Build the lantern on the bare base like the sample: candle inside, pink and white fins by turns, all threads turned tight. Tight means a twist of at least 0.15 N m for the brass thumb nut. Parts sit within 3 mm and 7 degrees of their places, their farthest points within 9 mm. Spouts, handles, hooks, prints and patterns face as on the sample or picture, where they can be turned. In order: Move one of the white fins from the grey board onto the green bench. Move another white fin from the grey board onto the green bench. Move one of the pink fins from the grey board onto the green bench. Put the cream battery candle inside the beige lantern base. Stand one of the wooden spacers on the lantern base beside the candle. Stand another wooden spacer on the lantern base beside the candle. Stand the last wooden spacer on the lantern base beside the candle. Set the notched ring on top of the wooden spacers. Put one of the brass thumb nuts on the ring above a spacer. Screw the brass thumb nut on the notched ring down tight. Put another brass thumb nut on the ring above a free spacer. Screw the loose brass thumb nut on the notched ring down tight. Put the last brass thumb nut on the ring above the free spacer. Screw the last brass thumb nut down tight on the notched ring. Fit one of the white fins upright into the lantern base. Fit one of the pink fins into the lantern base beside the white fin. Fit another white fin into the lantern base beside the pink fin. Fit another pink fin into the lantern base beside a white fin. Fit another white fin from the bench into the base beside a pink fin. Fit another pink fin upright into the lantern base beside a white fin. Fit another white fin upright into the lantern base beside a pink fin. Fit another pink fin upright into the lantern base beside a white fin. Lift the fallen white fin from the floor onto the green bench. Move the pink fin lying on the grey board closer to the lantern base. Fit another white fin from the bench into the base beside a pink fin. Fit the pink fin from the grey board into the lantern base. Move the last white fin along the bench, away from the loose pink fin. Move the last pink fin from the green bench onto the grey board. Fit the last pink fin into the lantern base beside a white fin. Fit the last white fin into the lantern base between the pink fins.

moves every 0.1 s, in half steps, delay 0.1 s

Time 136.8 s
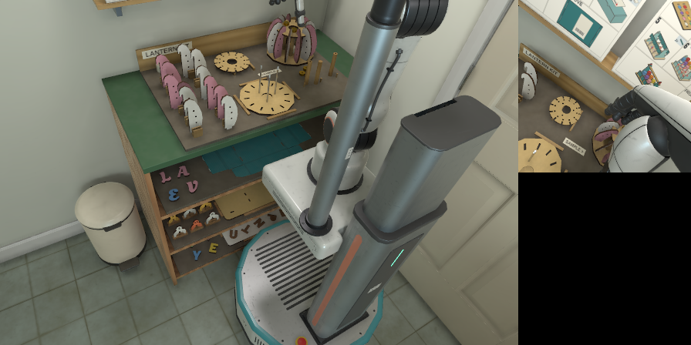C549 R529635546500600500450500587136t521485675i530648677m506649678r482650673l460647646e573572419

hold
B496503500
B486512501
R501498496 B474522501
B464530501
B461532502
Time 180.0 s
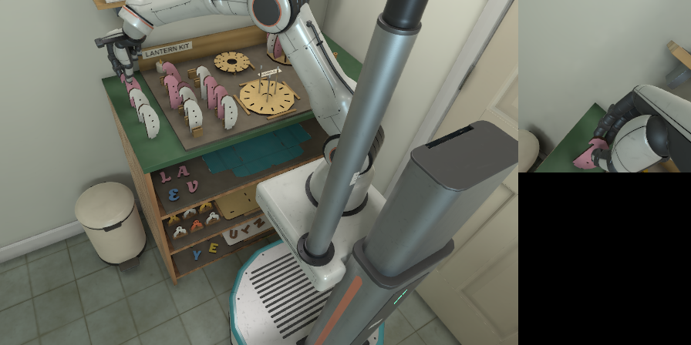C549 R401678506495600503437495577009t521551677i534581679m509582678r486557594l470555584e514580435

Rt500505500i500493499m500495500
R502496499t500505500i500494500m500495500
Rt500500499i500498500m500494500
Rt500504498i499498499m500499499r500500499
Rt501509497i499496498m499498498r500501496l500501497
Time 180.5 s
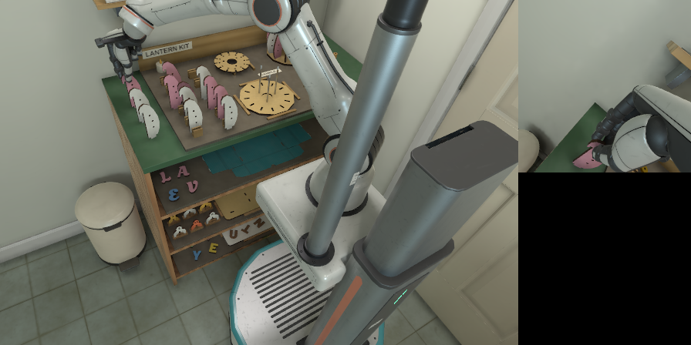C549 R401678506495600503437495577003t521552677i534576679m509577679r486557594l470555584e514580435

Rt501511497r500500496l501501496
Rr500500496
Rm500496498r500500496l501501496
Rr500500496
Rr500501496l501501497
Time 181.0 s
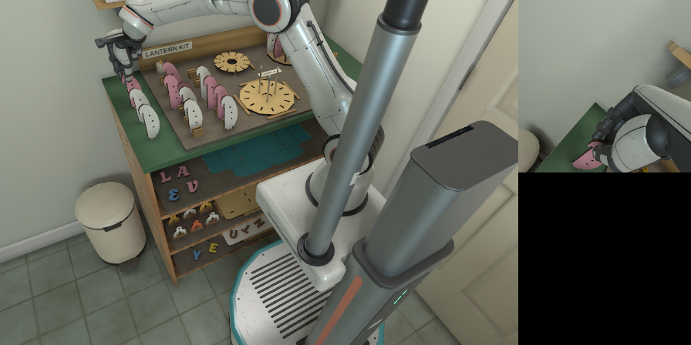C549 R401678506495600503437495577002t521554677i534576679m509578678r486557587l470557578e514580435

Rr500501496l500501497
hold
Rt500504499i499498499m500498499r500500499l500500499
Rt499500500i500499500m500499500r500499502l500499502
Rt500499500i500501500m500501500
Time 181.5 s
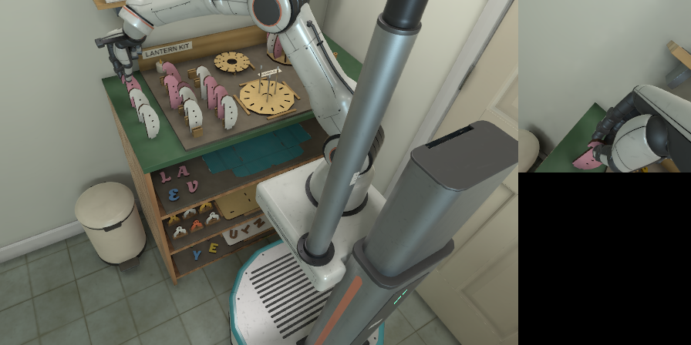C549 R401678506495600503437495577003t521554677i534577679m509579678r486558584l470557576e514580435

Rt500498500i500502500m500502500
Rt500498500i500503500m500503500
Rt500497500i500503500m500503500l501500500
Rt500495500i500508500m500506500r500500503l501500502
Rm500504500l501499504
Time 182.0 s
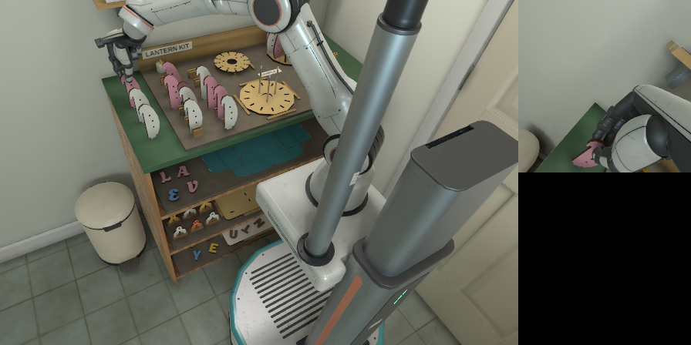C549 R401678506495600503437495577011t521550677i534581679m509583678r486557587l470557578e514580435

Rl501498504
Ri500501500r500500503l501499503
Rt501500500r500500503l500500503
Rl500500502
Rr499500503l500500502
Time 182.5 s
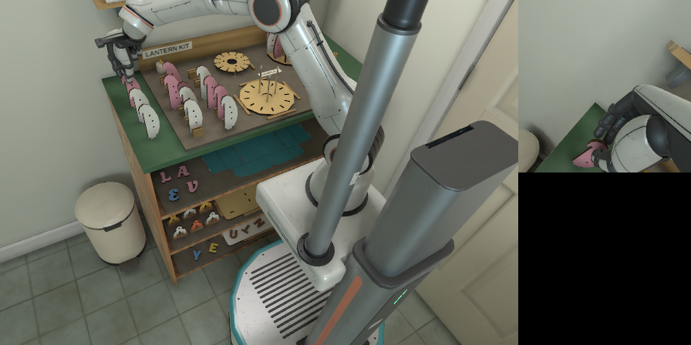C549 R401678506495600503437495577017t521547677i534586678m509585678r486557592l470555583e514580435

hold
hold
hold
hold
hold
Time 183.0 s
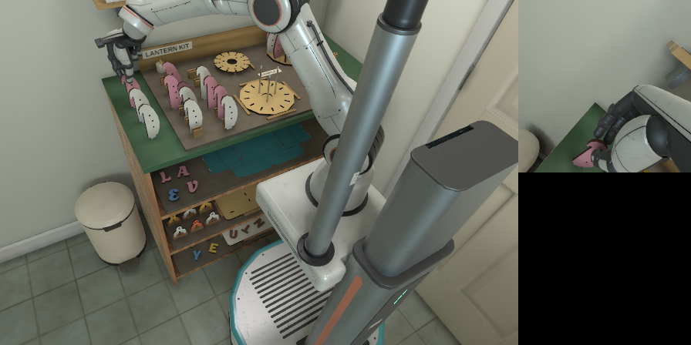C549 R401678506495600503437495577017t521547677i534586678m509585678r486557594l470555584e514580435

hold
R502490499
R502480499
R502464499
R504454499
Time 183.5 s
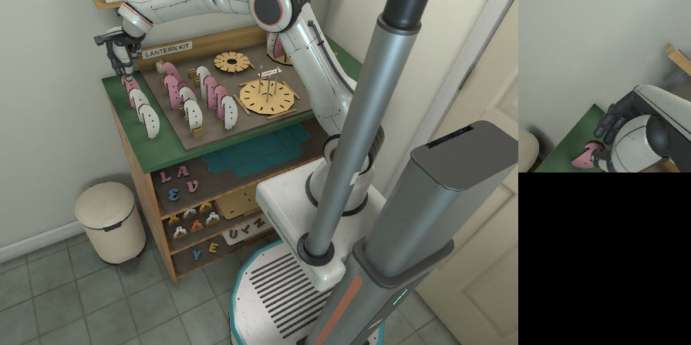C549 R401674505495600503437495577017t521547677i534586678m509585678r486557594l470555585e515579434

R504456499
R504468501
R502480501
R502488499
R502492499
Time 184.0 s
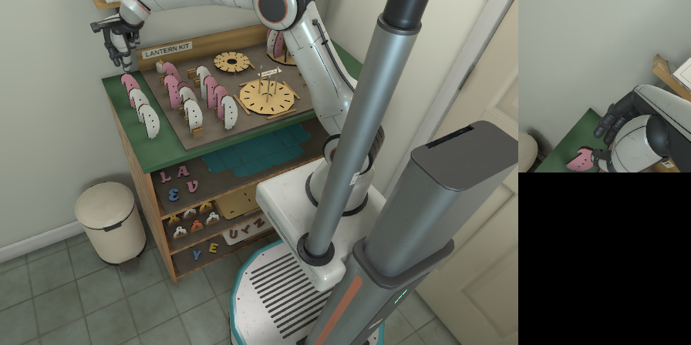C549 R401667506495600503437495577017t521547677i534585678m509585678r486557594l470555585e517577433

hold
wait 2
Rt500498500i500503500m500499499
Rt500486503i499519504m499491492
Rt499464503i494541503m498475465
Rt500449500i491552499m499476442
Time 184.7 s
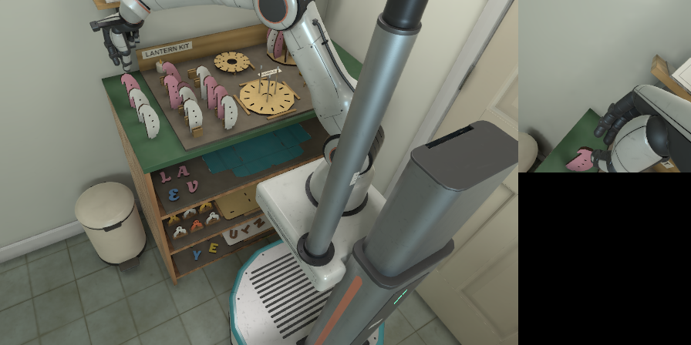C549 R401667506495600503437495577027t521539679i534597681m508580673r486557594l470555585e517577433

Rt501455496i492543494m501488442
Rt501469495i493524494m502499467
Rm501501488
Ri497506498m500501494
Rt500499500
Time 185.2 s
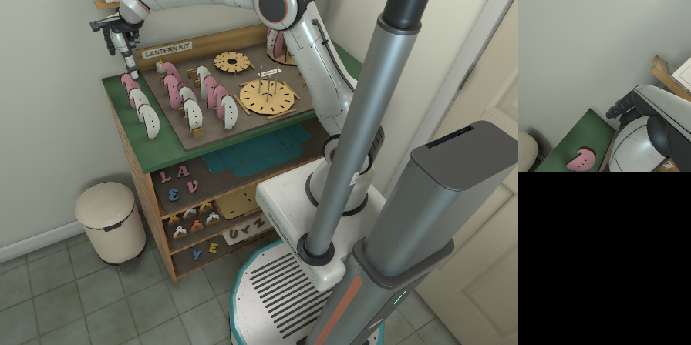C549 R401667506495600503437495577097t522484675i522644678m509560609r486557594l470555585e517577433

hold
hold
R508502510498508499500t500506502i500495502
R515508523496518501500t500511502i500489502
R527520545497530503500t500513501i500489501
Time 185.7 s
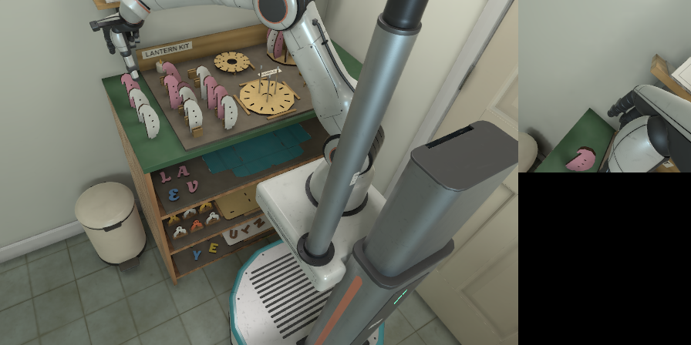C549 R401668507496600502440496580096t522487676i522646677m509562605r486557594l470555585e516578434

R535528561498542506500t500511500i500491500
R539538572501554511500t500509499i500494498
R538544576507560514500t500511500i500492499
R534548575510564515500t499512500i499489500
R529550572514566516500t499512500i499487500
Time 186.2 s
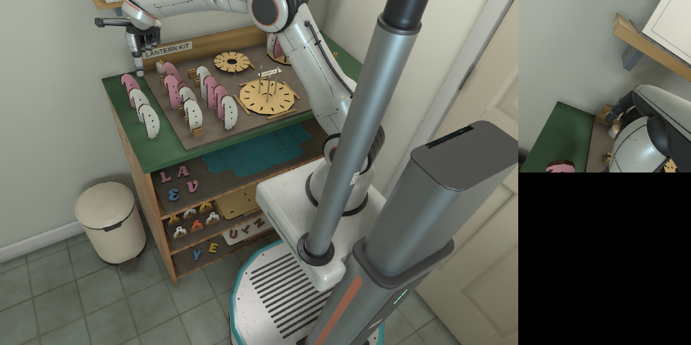C549 R410677525488599506482492598068t522506677i522629678m509562605r486557594l470555585e512584440

R523552570516570517500t500511500i500488500
R521552570516572517500t500510500i500489500
R517548567516570517500t500510500i500488500
R517544562516570517500t500509500i500488500
R515534554516564519500t500509500i500495500
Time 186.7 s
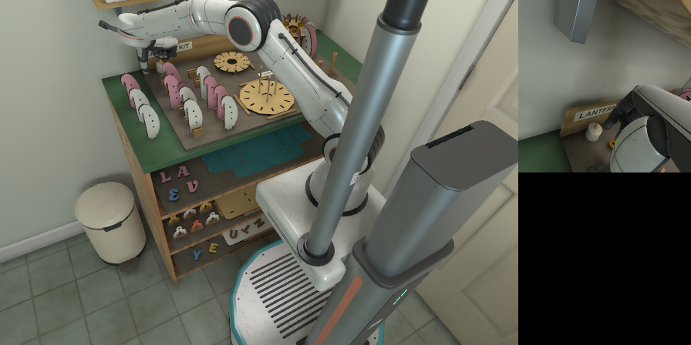C549 R415691546482594528546483587042t521522677i521609678m509562605r486557594l470555585e498606448

R514524547515554521500t500502500i500495500
R515512537514542518500t500503500
R514508526510532515500t500500499i500498500
R509502515506518510500t500505499i500495499m500500498r500500498l500501499
R505500505t500502500i500498500m500500501r501500500l501500500
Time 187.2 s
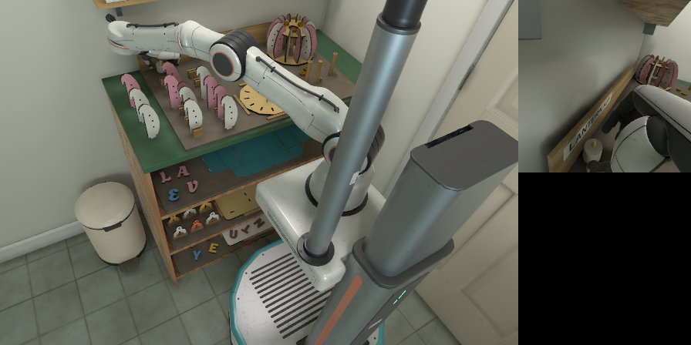C549 R417695557482588545580487559033t521528676i521604678m509561605r486557594l470555584e492625453

Ri500497499m500500501
Rt500504500i500495500m500501498r500501498l501500498
R504500499500498500500t501500500i500499500m500501500r500500501l500500501
R503506503497496505500t500504500i500497500m500500499r499500499l500500499
R505512505494496513500t500499500i500502500m500500503r500500502l500500501
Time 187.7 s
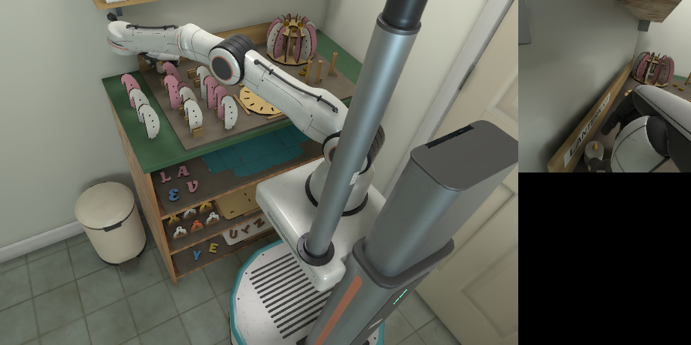C549 R417696557481587545580487558028t522532676i522600678m509562603r486557593l470555584e493624453

R506516508491496518500m500500502
R507520506490496520500r500500501
R505518505492496521500
R505516505493498517500
R504508501495498509500
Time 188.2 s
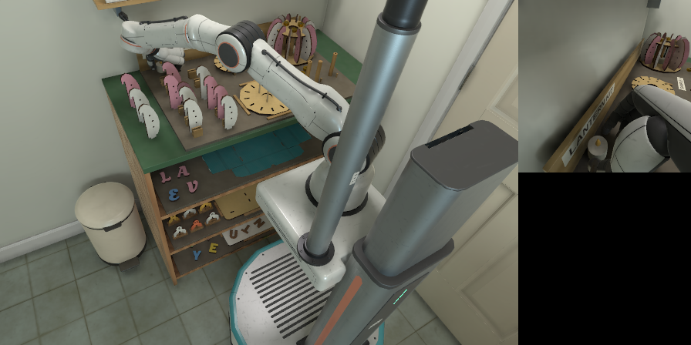C549 R417702559466586538579504561029t521531676i522601678m509561606r486557594l470555584e497615455

hold
hold
Rt500502500i500498500
R504498501t500504500i500496500
hold
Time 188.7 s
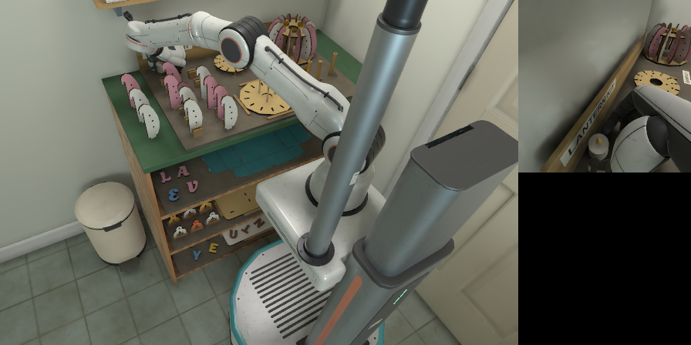C549 R417702559463586537578507562028t521532676i522601678m509561606r486557594l470555584e498615455

Rt500504500i500496500
Rt500503500i499496500
Rt500503500i499496500
Rt499503500i499496500
Rt500503500i500495500
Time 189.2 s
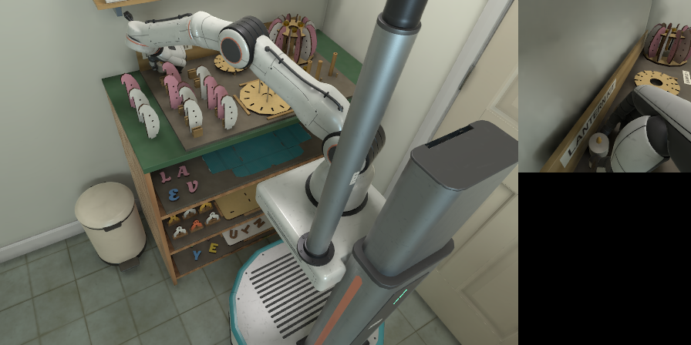C549 R417702559463586537578507562019t522538676i521595678m509561606r486557594l470555584e498615455

Rt500503500i500495500
Rt500502500i500497499m500500499
Rt501506499i501494498m500500496r500500497l500501498
Rt501509497i501491497m500499495r500500496l501501496
R502496499t501509498m500500495r500500496
R502490499500502500500t501510498i501491498m500500495r500500496l501501496
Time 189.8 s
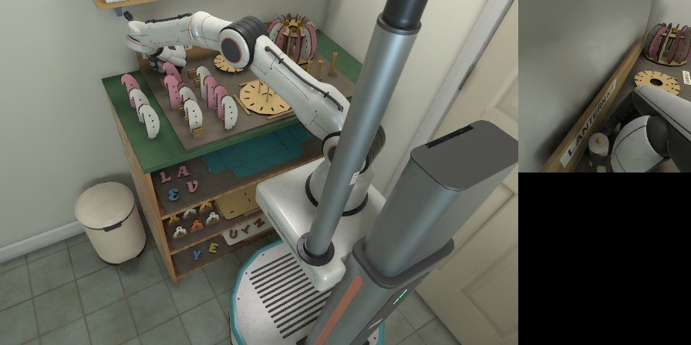C549 R417702559463586536578507562017t522539676i522593678m509561602r486557591l470556581e498615455

R503482497503502497500m500500495r500500496l501501497
R502476492507504489500m500500496r500501496l501501497
R501472490508504484500m500500496r500501496l500501497
R500480492506502487500t500509498m500500496r500501496l500501497
hold
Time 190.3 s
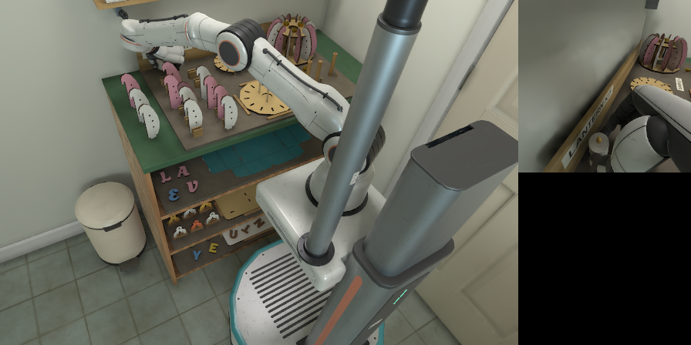C549 R417697558471587541580498560017t522539676i522593678m509562595r486558585l470558576e495617453

Rm500501496r499501496l500501497
R504500499
hold
R504498499m500502498r500502498l500500499
R515498500497496495500
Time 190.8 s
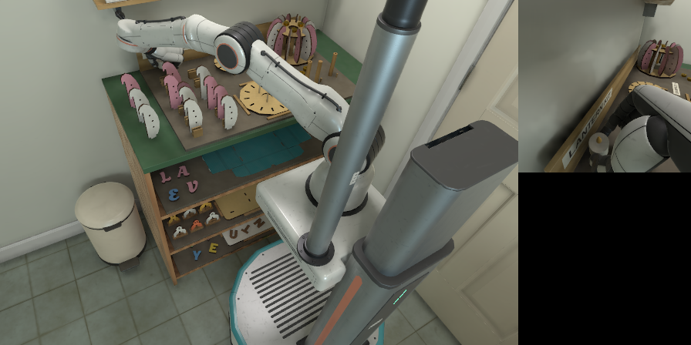C549 R418697558472587541580497560017t522539676i521593678m509563590r486559580l469559573e495617453

R529496501495490488500
R547492502493484481500
R560490499491478479500
R568486493493474481500
R569480489495472486500
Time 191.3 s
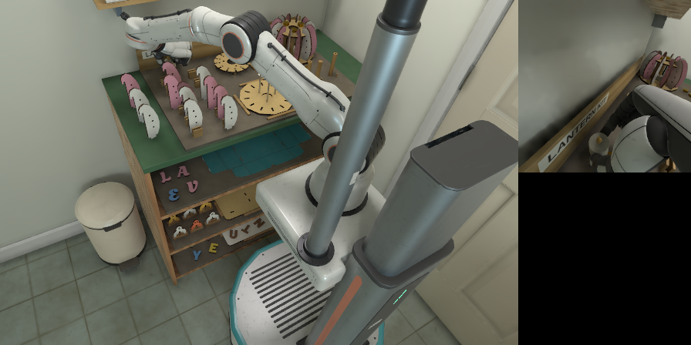C549 R429697558480592533570490571018t522539676i521593678m509564589r486560579l469559572e503604453

R574472485496468493500
R582468480493466496500
R591460477490464499500
R596458472489460501500
R596456472489460503500
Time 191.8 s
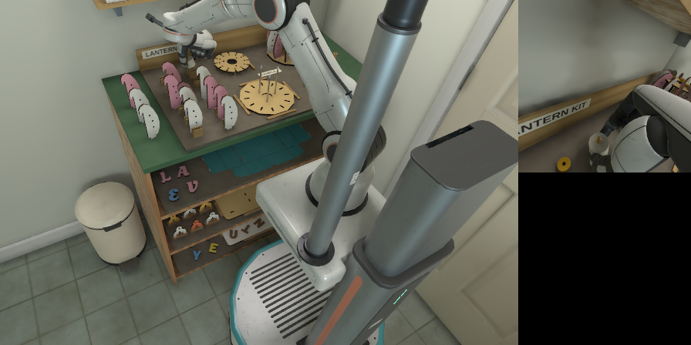C549 R449689553476595521543491590018t522539676i521593678m509564589r486560579l469559572e525578446

R590460474489464503500
R581464476489466503500
R565470480491472502500
R551476487493480502500
R539484487493484502500
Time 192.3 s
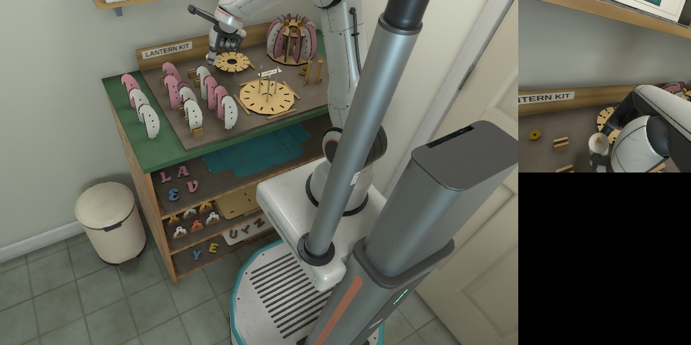C549 R470680546469595505513499599018t522539676i521593678m509564589r486560579l469559572e543567437

R539484487495484503500
R539482487495484503500
R540482488495484503500
R539484487495484503500
R537484485497484503500
